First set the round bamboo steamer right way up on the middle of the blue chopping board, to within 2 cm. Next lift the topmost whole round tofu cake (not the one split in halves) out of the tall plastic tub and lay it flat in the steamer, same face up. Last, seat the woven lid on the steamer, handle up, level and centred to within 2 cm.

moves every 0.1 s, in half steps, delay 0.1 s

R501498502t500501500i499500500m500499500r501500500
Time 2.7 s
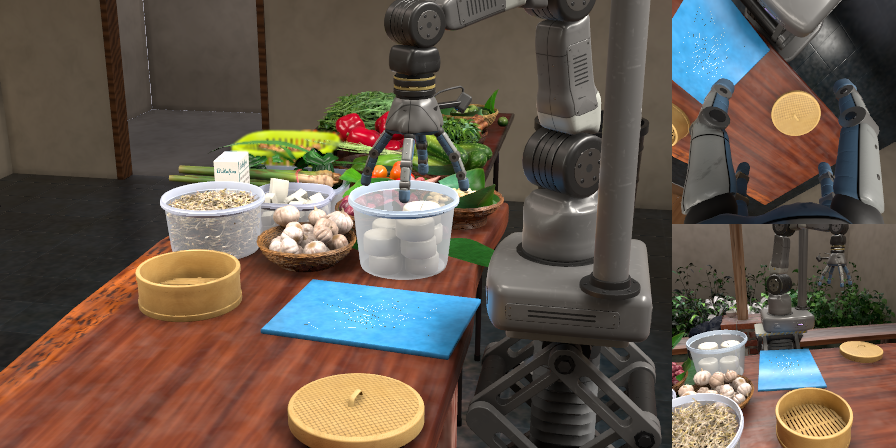C519 R527595585499600500473500404126t500427623i572500623m500572623r428500623e585531621

R495502509498504501500t500512500i488500500m500488500r512500500
R485508517496508501500
R469516530490516502500t500510499i490500499m500490499r510500499
R453524543486522503500t500507499i490500499m500490499r510500499
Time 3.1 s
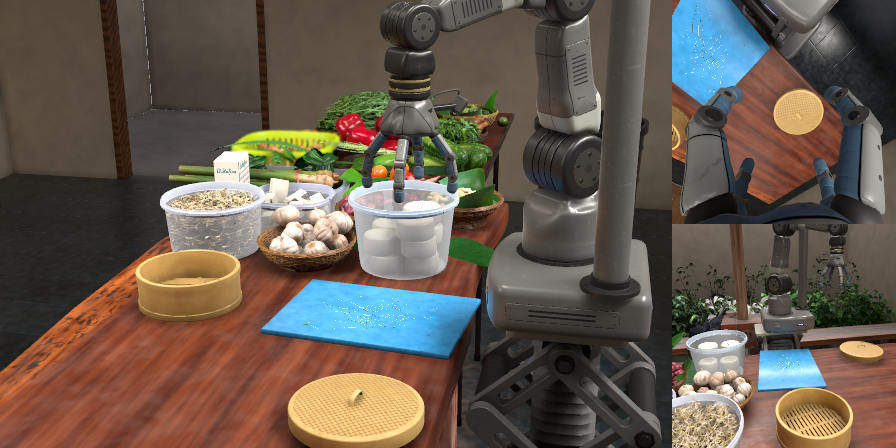C519 R524596587499600498469497405110t500438624i561500624m500561624r439500624e585531621

R440532550484528504500t500506500i489500500m500489500r511500500
R436534554484530504500t500505500i488500500m500488500r512500500
R433536557484532504500t500506500i488500500m500488500r512500500
R433536557483532505500t500507500i488500500m500488500r512500500
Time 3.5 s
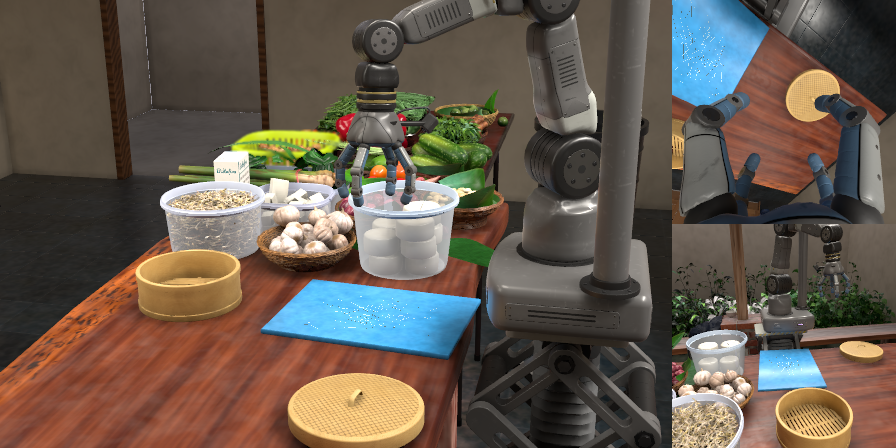C519 R511604598495599486450485415090t500446623i549500623m500549623r451500623e579532622

R433536557483532507500t500508500i489500500m500489500r511500500
R434534557483532507500t500508500i495500500m500495500r505500500
R434534557483532505500t500509500i495500500m500495500r505500500
R436536556484532504500t500507500i499500500m500499500r501500500
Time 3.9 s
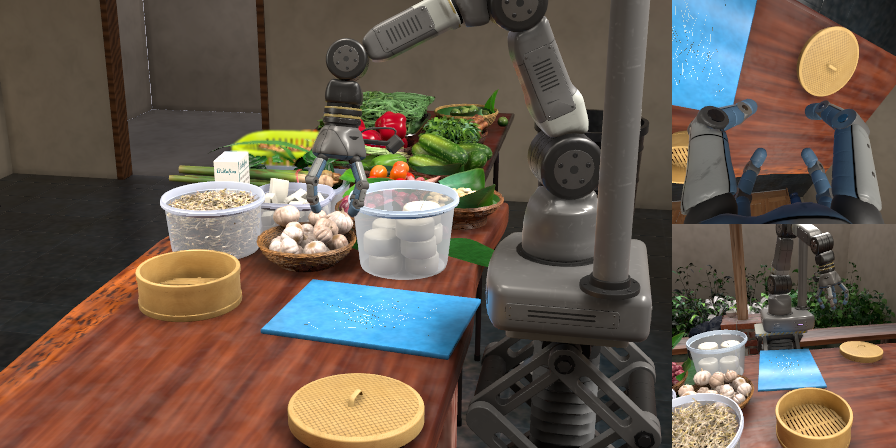C519 R495612610487596475432473432070t500455623i538500623m500538623r462500623e569535625

R434536557484532504500t500509498i484500496m500484496r516500496
R436534554483532507500t500505500i498500500m500498500r502500500
R434536555483532507500t500512498i484500496m500484496r516500496
R436536556483532505500t500500501i506500501m500506501r494500501
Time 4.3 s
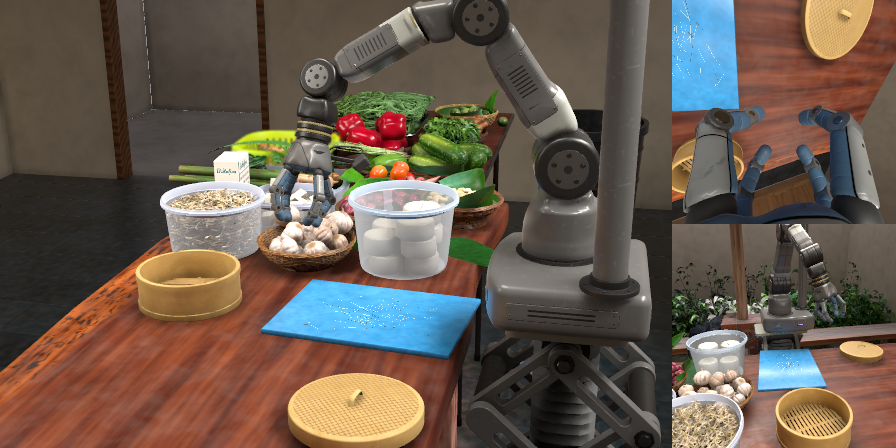C519 R482619621478592468420465451053t500464622i530500622m500530622r470500622e557541631

R436536556483532505500t500498501i506500501m500506501
R434536555484534504500r491500502
R434534555484534504500
R434534555483532507500
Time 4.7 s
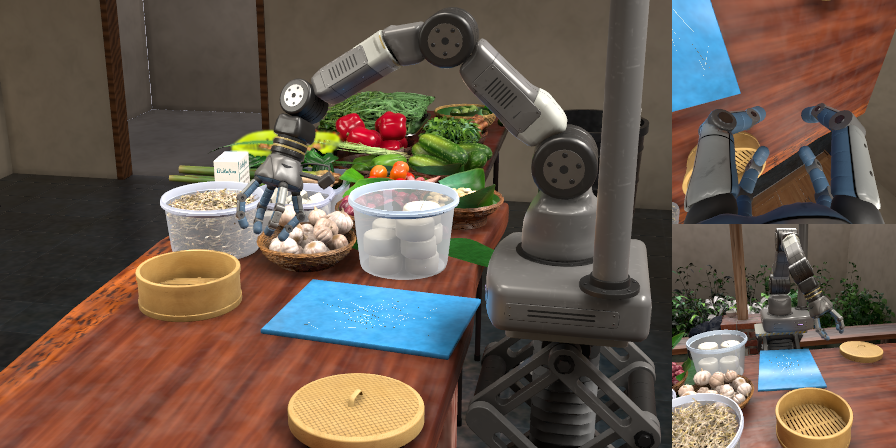C519 R465629634466587463412457481056t500465623i534500623m500534623r465500623e546550638

R436536554483532507500
R436536554483532505500
R436536554483532505500
R437534551485532506500
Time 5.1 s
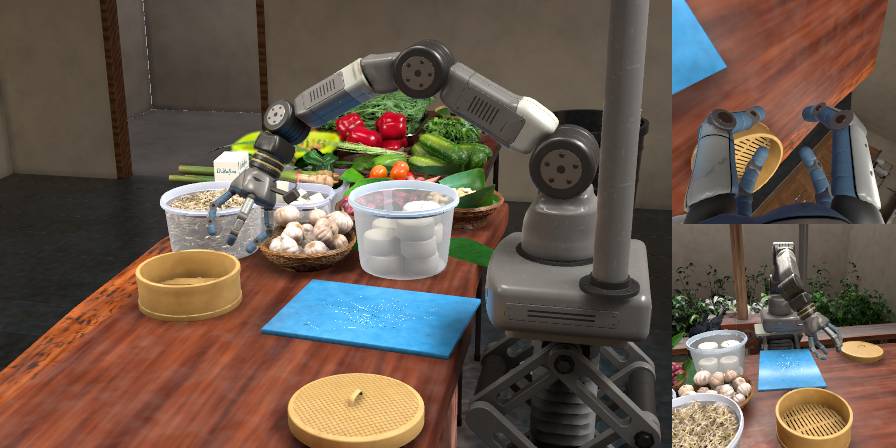C519 R449637647454580462412453509057t500465623i535500623m500535623r465500623e537564646

R446528543487526505500
R460520534489520504500
R473512524493514503500
R484506513496508501500
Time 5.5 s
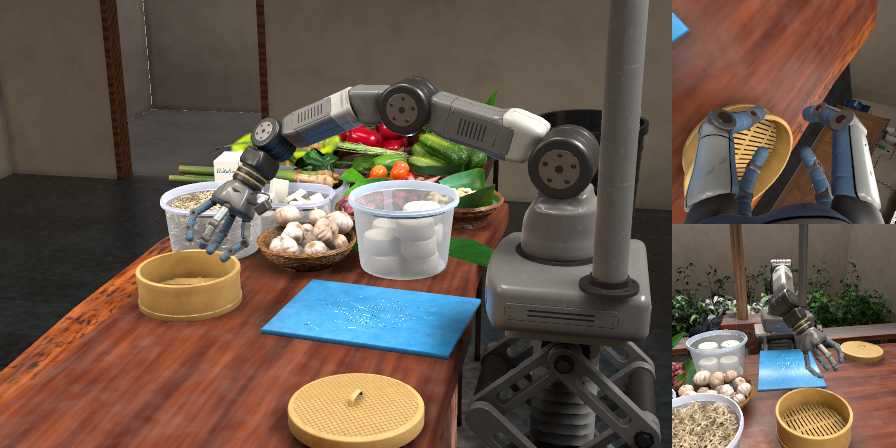C519 R438643656445575463417453529057t500465623i535500623m500535623r465500623e531580651

R493502505498504501500
hold
hold
hold
hold
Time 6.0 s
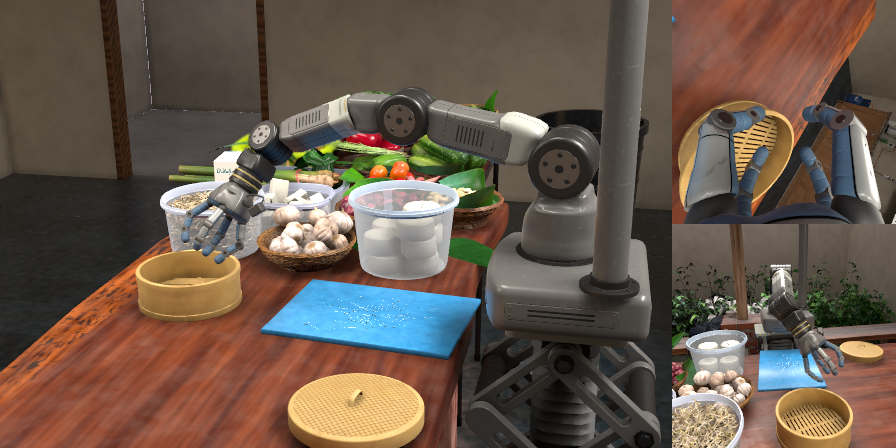C519 R437644657444574464418453531057t500465623i535500623m500535623r465500623e530585652

R503496501
R504494500
hold
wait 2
R503510501t500505500i496500500m500496500r505500500
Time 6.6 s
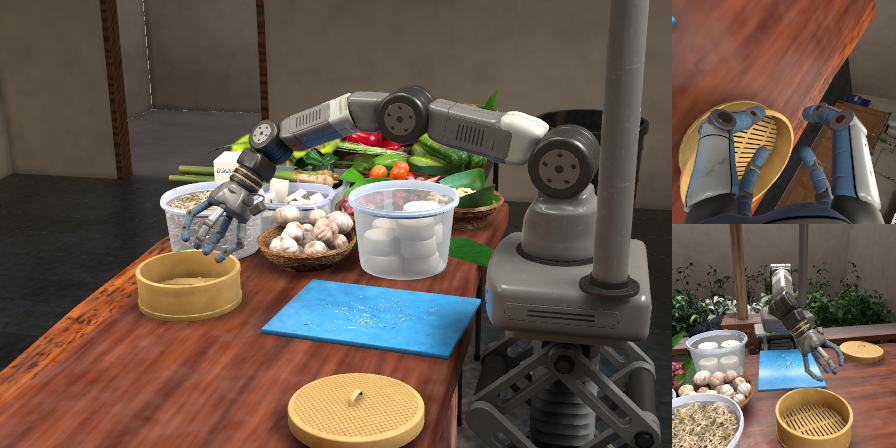C519 R437644657444574464418453531057t500465623i535500623m500535623r465500623e530584652

R504526500
R504542500t500505500i496500500m500495500r505500500
R504552500t500505500i496500500m500496500r505500500
R503552501i496500500m500496500
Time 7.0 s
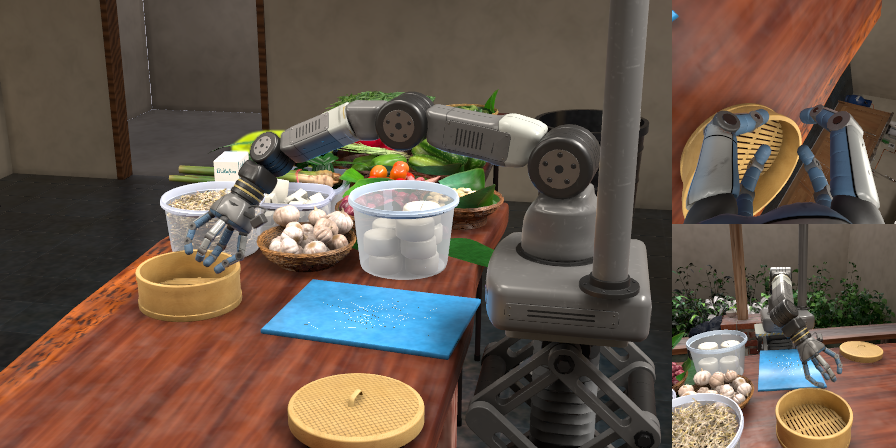C519 R437651657444574464417453531048t500470623i531500623m500531623r470500623e530587652

R503550501t500508497i488500497m500489497r512500496
R502544499t500501500i498500500m500498500r501500500
R502536499
R504522500
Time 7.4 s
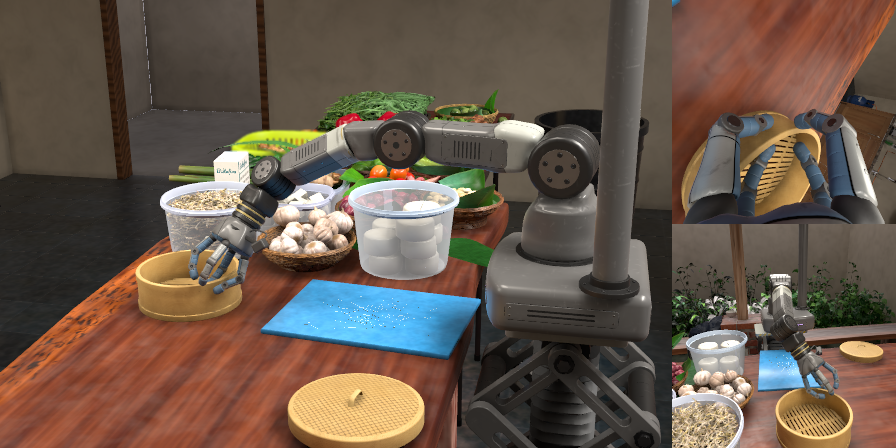C519 R437662657444574464417453531036t500475622i525500622m500525622r476500622e529596652

R504512500
R503504501t500499500
hold
hold
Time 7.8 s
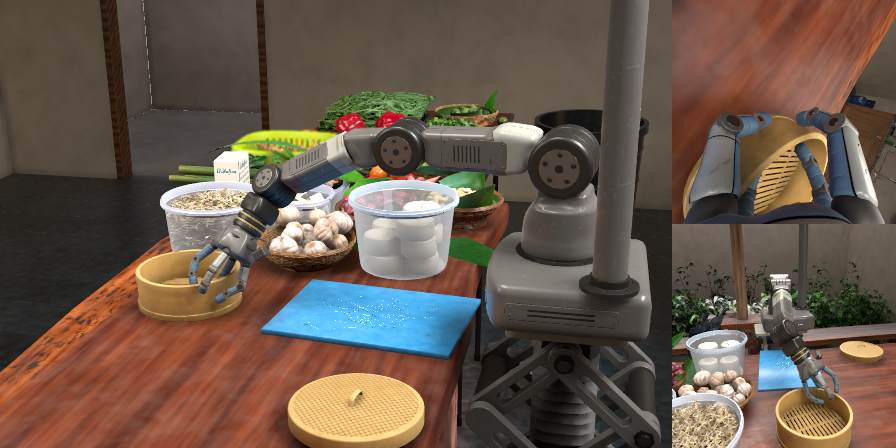C519 R437665657444574464417453531040t500473623i527500623m500527623r473500623e529599653

hold
R504498499t500505500i496500500m500496500r505500500
R508498499
Rt500505500i496500500m500496500r505500500
Rt500505500i496500500m500496500r505500500
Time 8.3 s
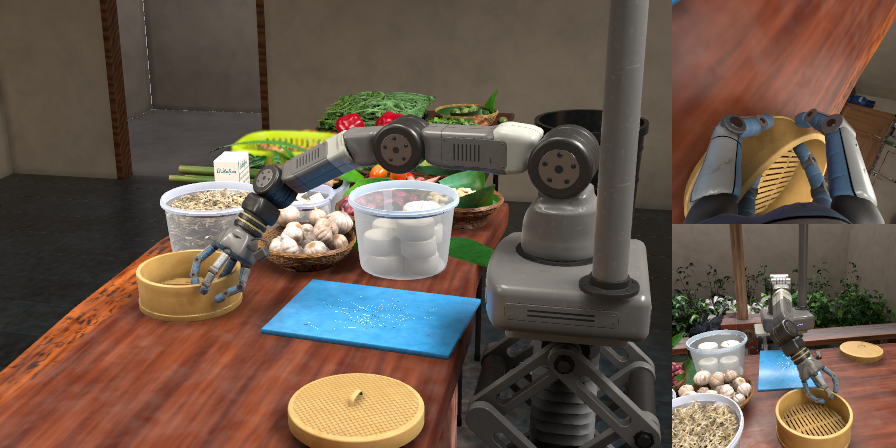C519 R438665657444574464418453531034t500477623i524500623m500524623r477500623e529598653

Rt500505500i496500500m500496500r505500500
Rt500505500i496500500m500496500r505500500
Rt500505500i496500500m500496500r505500500
Rt500505500i496500500m500496500r505500500
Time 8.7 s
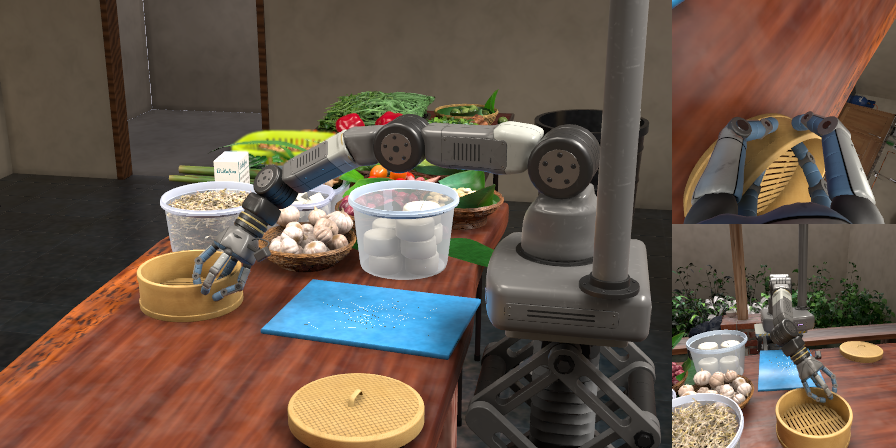C519 R438665657444574464417453531024t500483623i520500623m500520623r482500623e529597653

Rt500505500i496500500m500496500r505500500
Rt500505500i496500500m500496500r505500500
Rt500501500i496500500m500495500r501500500
Rt500499499i495500500m500495500
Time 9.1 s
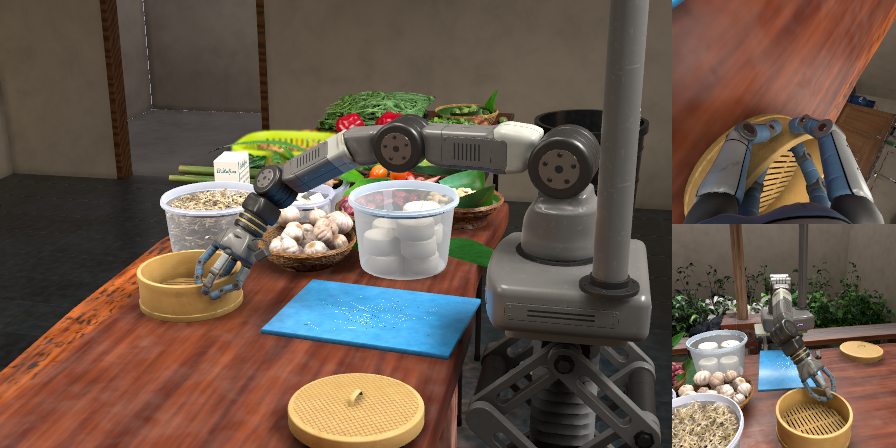C519 R438665657444574464417453531015t500487624i516500623m500516623r486500624e529597653

Ri495500500m500501500r500500499
Ri495500500
Rt500508497i491500496m500489495r511500495
Rt500520489i475500482m500471482r528500482
Rt500528479i464500465m500460466r539500465
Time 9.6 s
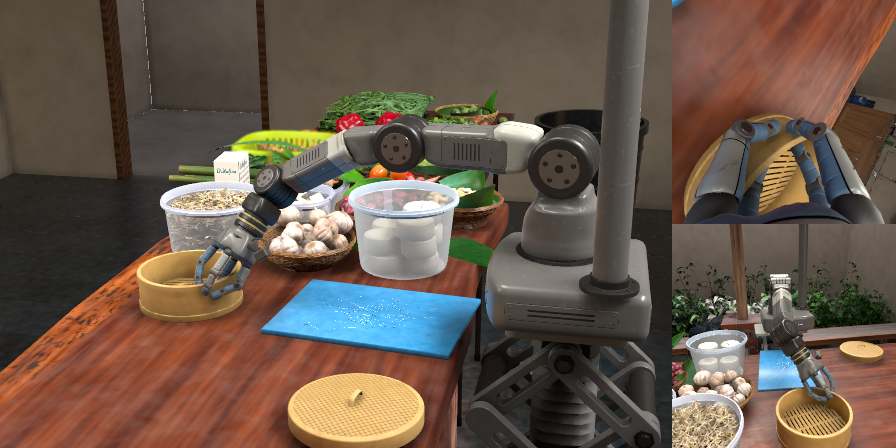C519 R438665657444574464418453531016t500486623i512500624m500516623r485500623e529597653

Rt500529476i462500460m500460461r540500461
Rt500528477i463500462
hold
R502498499500500500500
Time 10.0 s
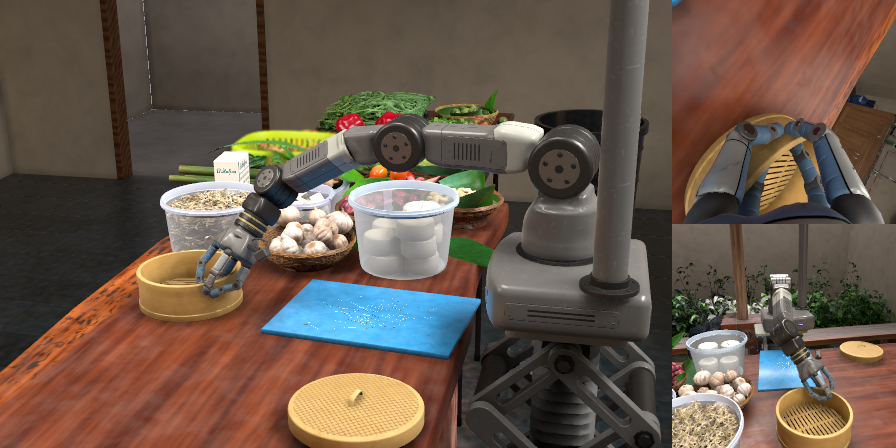C519 R438665657444574464418453531009t500490622i510500622m500513622r488500622e529597653

hold
hold
R504478500
R506458500
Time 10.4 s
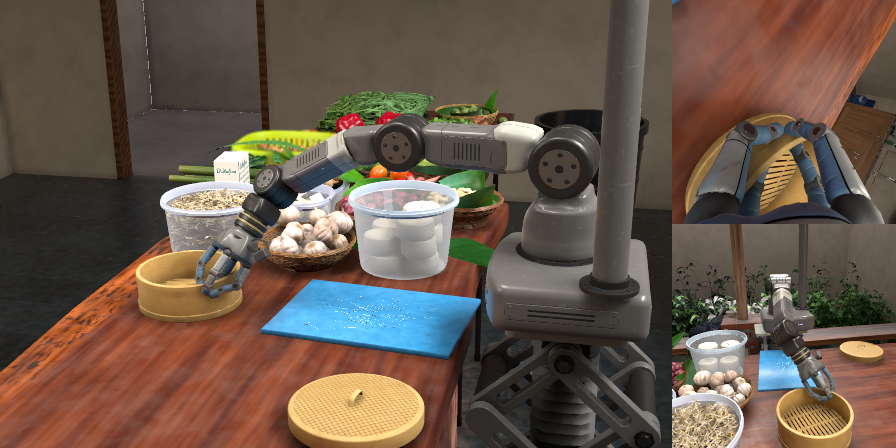C519 R438665657444575465418453531009t500490622i510500622m500513622r488500622e529597652

R521444498500496500500
R543440494500494500500
R575460489500490500500
R600484486500486500500
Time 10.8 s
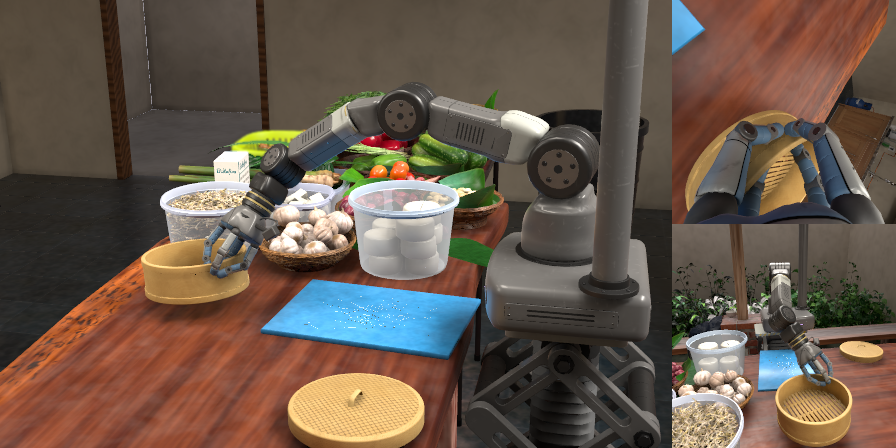C519 R444654655445574463417453529009t500490621i510500622m500513623r489500622e531583652

R610498484500482500500t500527478i464500464
R611500481500482500500
R611500481500482500500
R612500483500482500500
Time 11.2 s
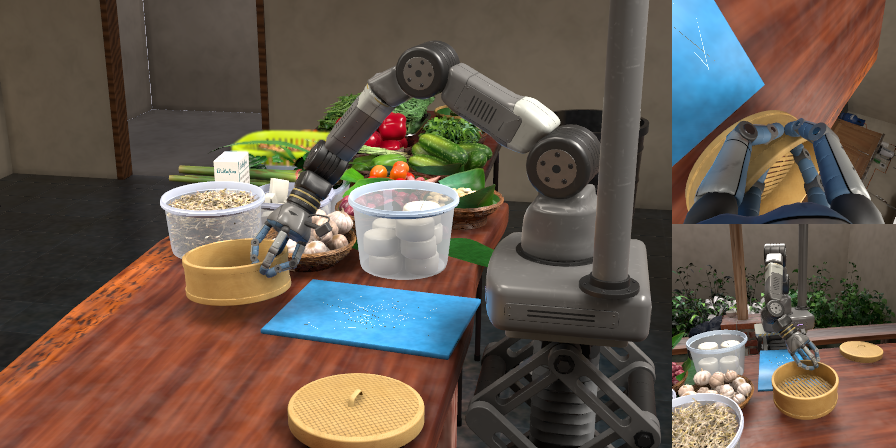C519 R467654651450574456414453519009t500490621i510500622m500513623r489500622e539566653

R614500482500482500500
R609500482500482500500
R609500482500482500500
R609502482500482500500
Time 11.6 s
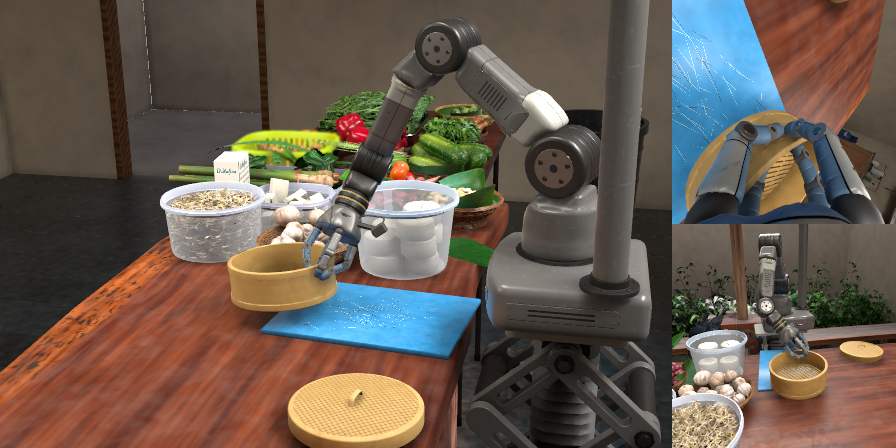C519 R492654647456574450412453508009t500490621i510500622m500513623r489500622e547556655

R612502483500484500500
R612500483500482500500
R609500482500482500500
R603502482500484500500
